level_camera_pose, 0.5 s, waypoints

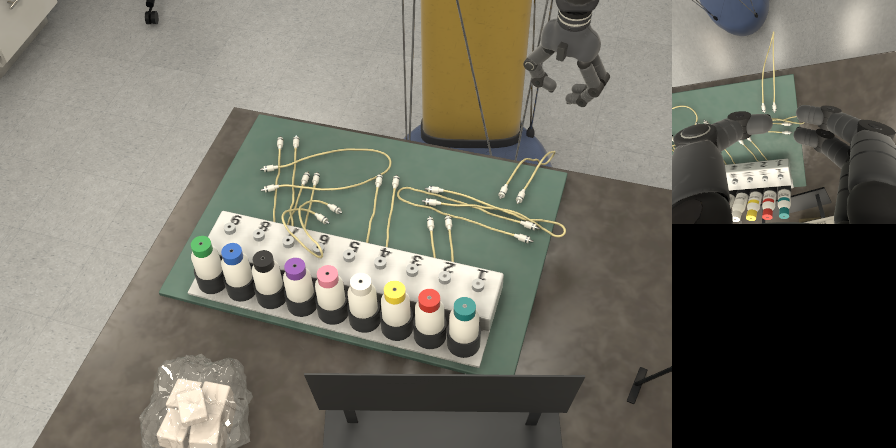R 342 1278 1372, -1 100 1, 85 2 -53, 26, tips 0 -25 159, 15 23 160, -15 23 160. Base. Camera 1548, -6 77 64, 100 8 0
R585820593499600501585502447026t500500500i500500500m500500500 B500500500

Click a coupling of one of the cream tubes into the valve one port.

R568853575498600502572503431026
